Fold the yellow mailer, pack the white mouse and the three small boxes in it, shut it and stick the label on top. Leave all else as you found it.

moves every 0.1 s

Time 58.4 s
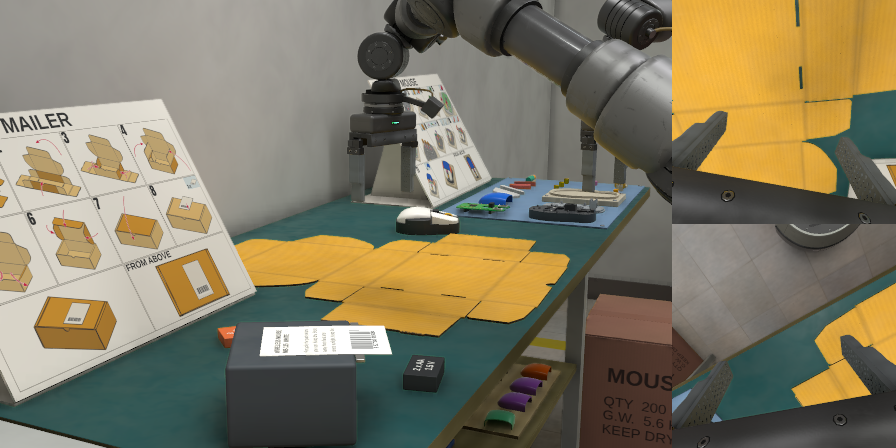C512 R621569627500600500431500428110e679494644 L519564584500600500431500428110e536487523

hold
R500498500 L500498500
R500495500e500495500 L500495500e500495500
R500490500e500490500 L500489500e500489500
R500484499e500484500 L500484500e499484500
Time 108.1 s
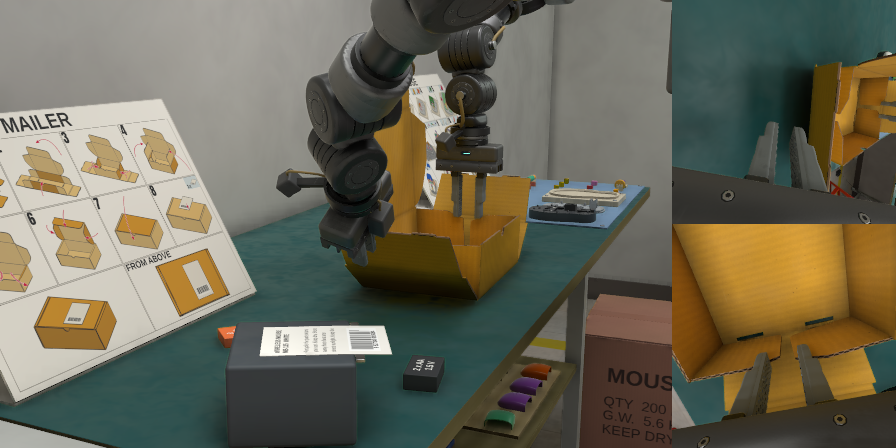C512 R559582625500600501410500543028e588477667 L509575528511572569548435559014e524489435

hold
L499502502
L500500502500500500500
hold
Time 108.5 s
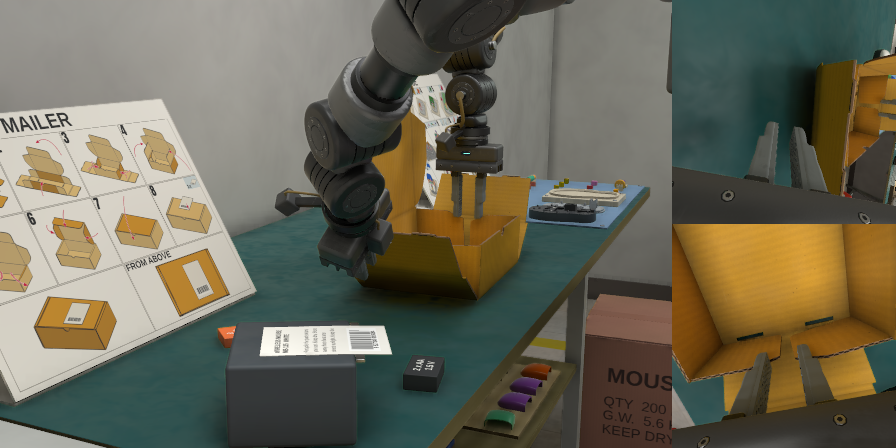C512 R559582625500600500410500543028e588477666 L509579528513568572548432556014e524491435

L499500501
L503500512500500500531
L511498532e490501519
L518497545
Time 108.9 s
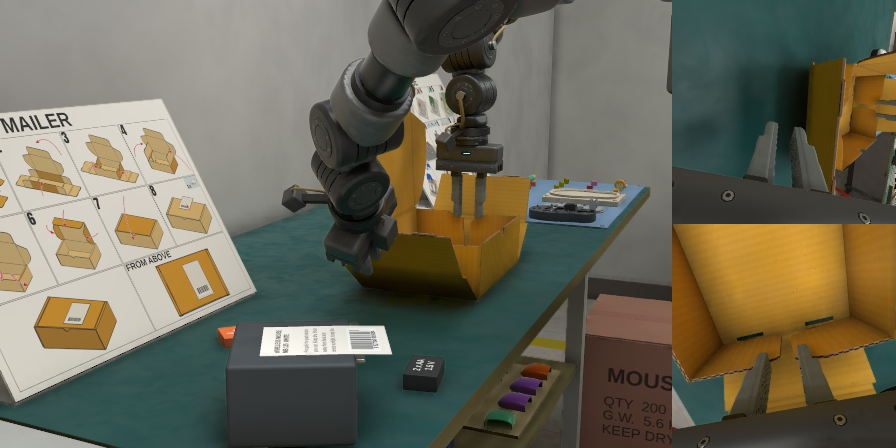C512 R559582625500600501410500543028e588477667 L512579536514568572548432555022e523492438

L518499543
L517498538
L516491535
L516485536
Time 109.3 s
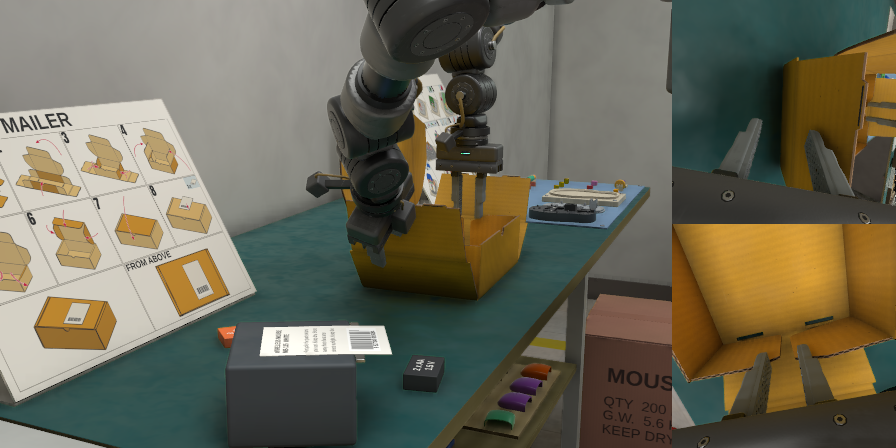C512 R559582626500600501410500543028e588477666 L519576551513568572548432555045e518494448

L517484537
L517490538499500500500
L517498538498500500500e491503534
L515507534496499501500e491502538
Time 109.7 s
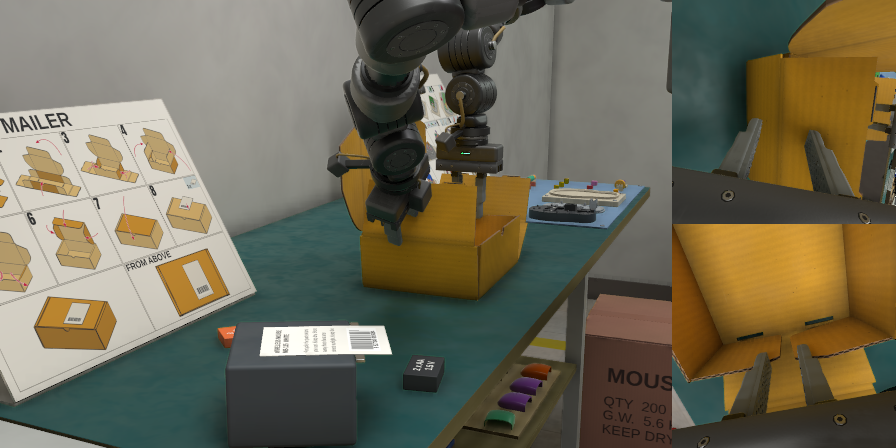C512 R559582626500600501410500543028e588477666 L525573564513569571548432556045e515494459

L513513530494498503500
L509517523490497505500
L505516515486496506500
L502514509483495508500
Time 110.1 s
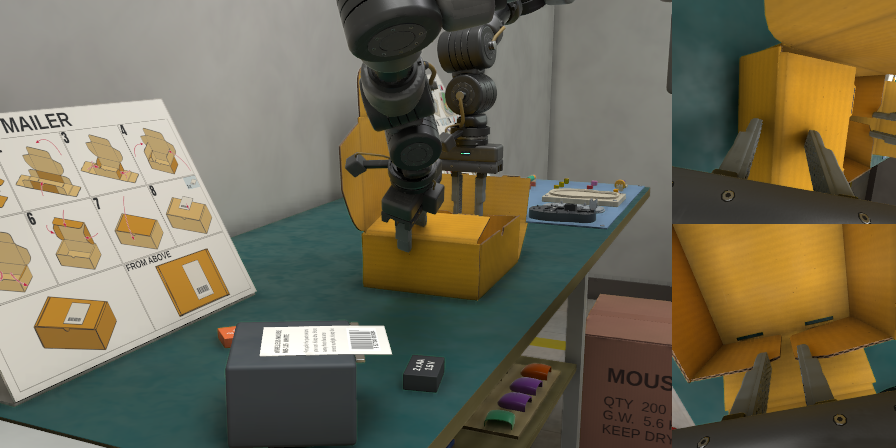C512 R559582625500600501410500543028e588477667 L529578572507578563549443566045e512494475

L500513507482495509500
L499515505482495509500
L498516504482494508500
L498518502481494509500
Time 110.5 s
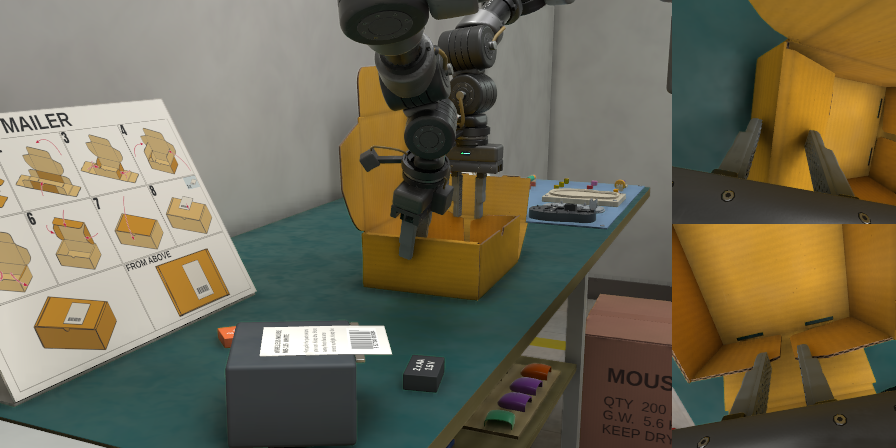C512 R559582625500600500410500543028e588477666 L530583574493590543549465580045e512490494

L497520502481494509500
L497522501482495508500
L498523500484495507500
L498520500487496506500
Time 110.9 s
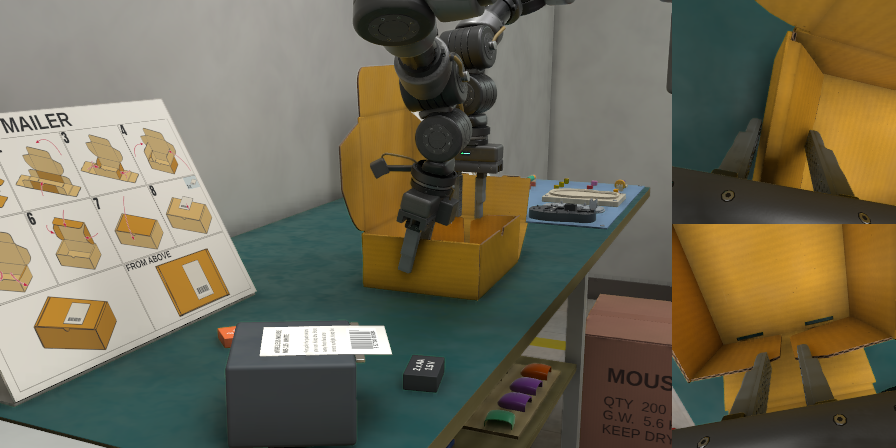C512 R559582626500600500410500543028e588477666 L529592575480596518545492589045e517491515

L499514500491497505500
L498508500494499503500
hold
L499502500499500500500
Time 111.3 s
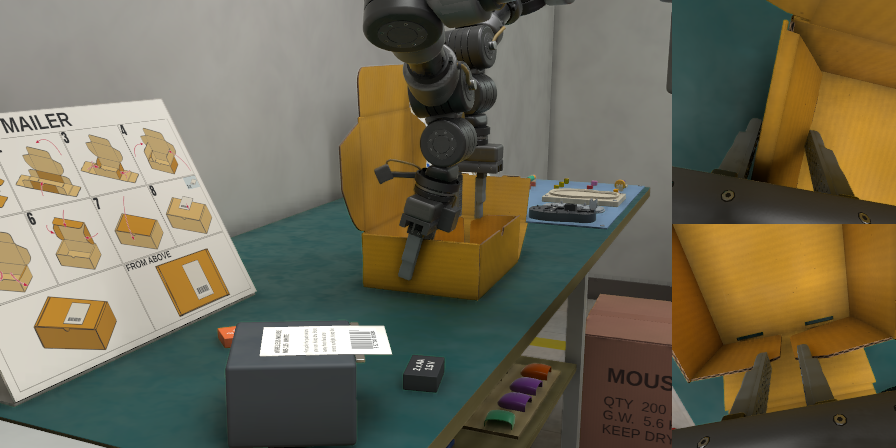C512 R559582626500600500410500543028e588477666 L529594575476596512543500590045e521492523

L499502500
hold
L498501499499500500460
L496501494498500501460e500496501
L493500488496500502460
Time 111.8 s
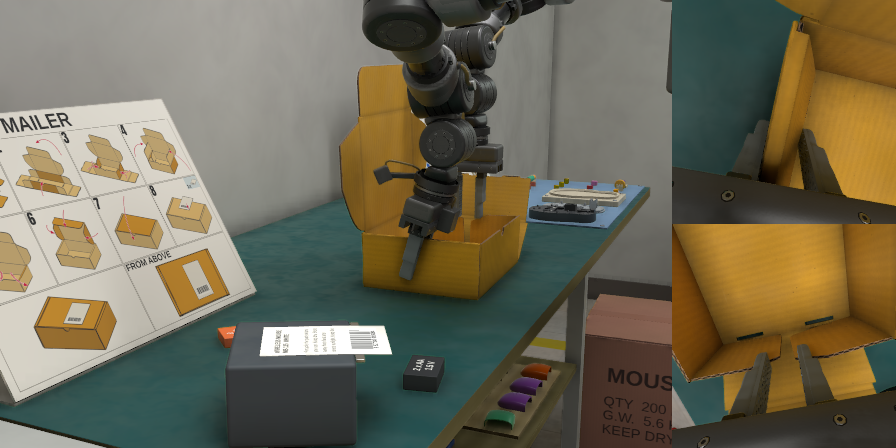C512 R560582626500600501410500543028e588477667 L529594574476596511543500590030e521492522

L494500490496500502500
hold
L495503494497500502500
L495503495498500501500
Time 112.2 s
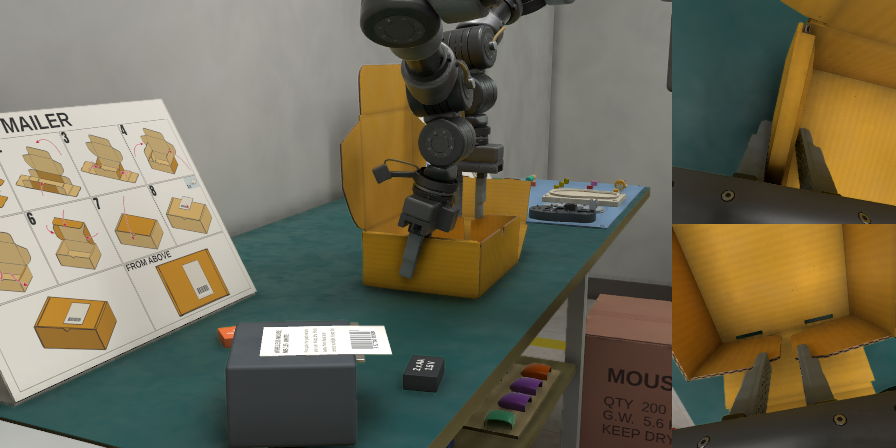C512 R560582626500600500410500543028e588477666 L528594573476596512543499590025e520491521

L496503496500500500500
L497503497502500499500
L497502498503500499500
L498502499503500499500
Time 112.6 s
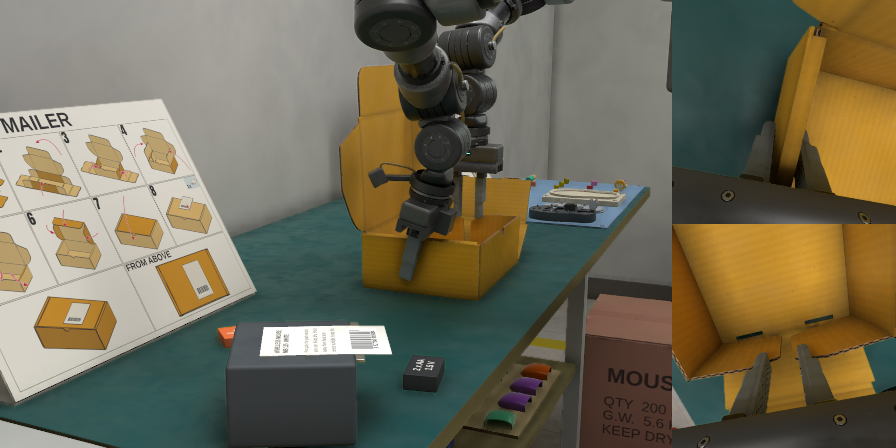C512 R560582626500600500410500543028e588477666 L528594572479596518543493590019e518492515

L498501500
L498501500498500501500
L498501500494500503500
L498501500492500504500
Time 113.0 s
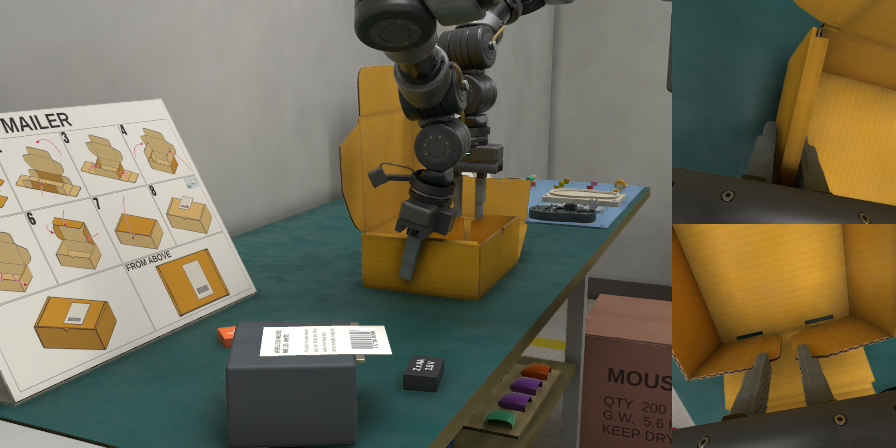C512 R560582626500600501410500543028e588477666 L528594572478596516543494590016e518492515

hold
hold
hold
L498502499496500502500
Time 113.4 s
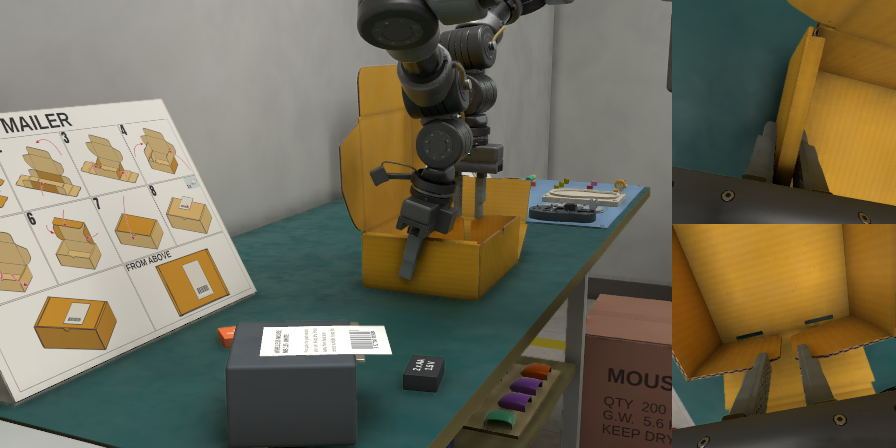C512 R560582626500600501410500543028e588477666 L528594572477596514543497590016e519492518

L498501499494500503500
L498501499496500502500
L498502500500501500500
L498503500503501499500
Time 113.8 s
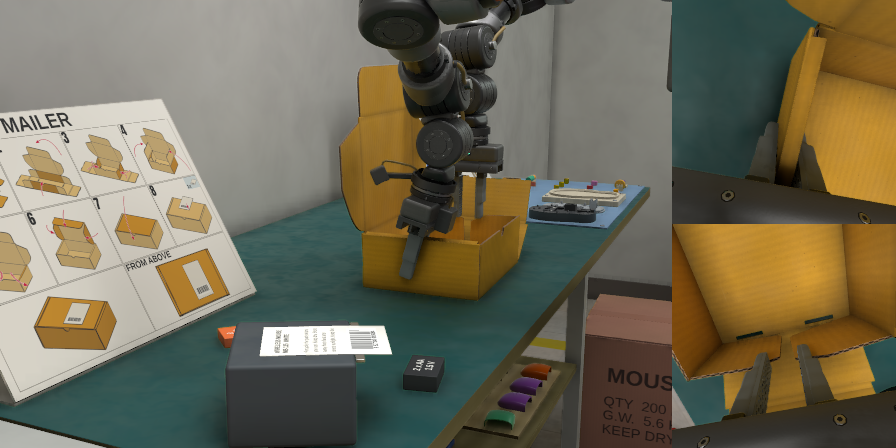C512 R560582626500600501410500543028e588477666 L527594571477596513543498590011e519492519

L499502501504500498500
L499502502501500500500
L499502502500500500500
L499501502501501500500
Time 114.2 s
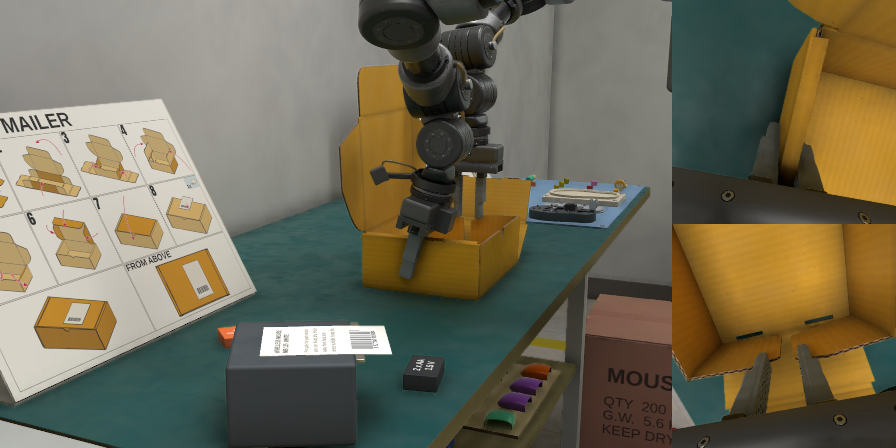C512 R560582626500600501410500543028e588477666 L527594571476596512543499590010e519492519

hold
hold
L499505501500501500509
L499508501
L499511501
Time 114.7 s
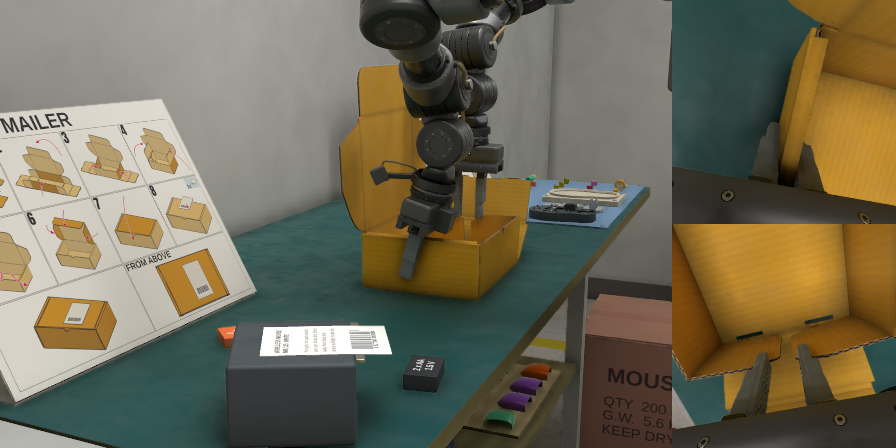C512 R560582626500600501410499543028e588477666 L527594571476596512543500590011e519492519

L499515501500500500500
L499515500
L499515500
L499514500
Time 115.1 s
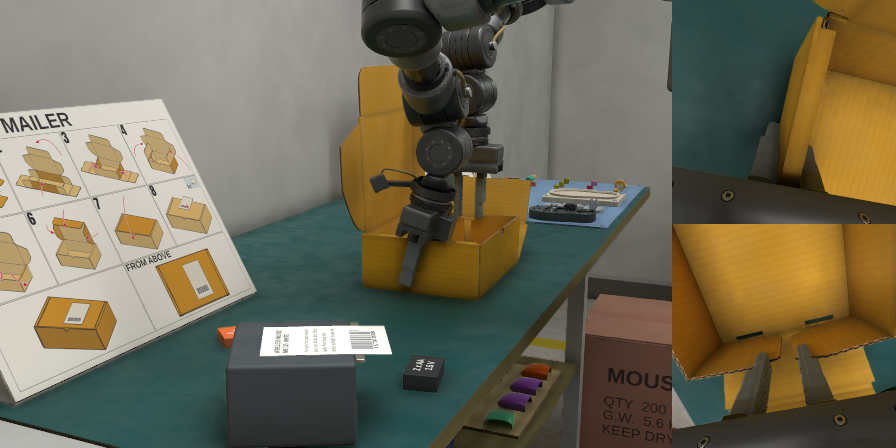C512 R560582626500600501410499543027e588477666 L527597571477597511543500590011e520494519

L499514500
L499514501
L498514501500500502509
L498513501
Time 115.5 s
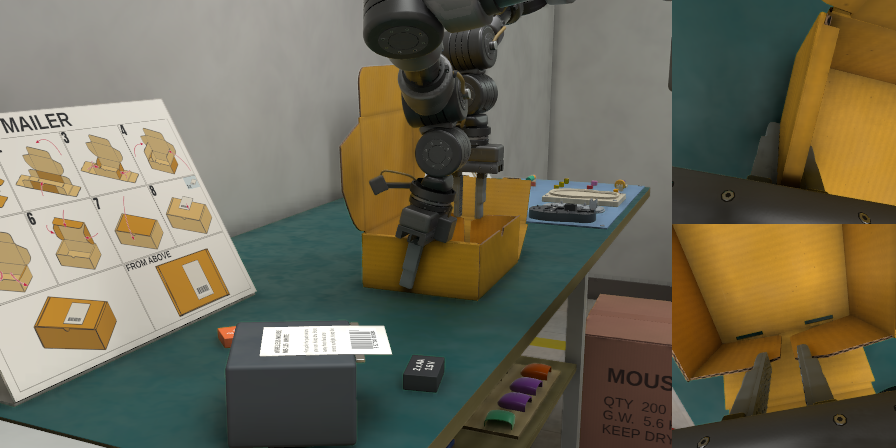C512 R560582626499600501410499543027e588477666 L528598571478597510543500590011e520495520

hold
hold
hold
hold
L497512501502501503510
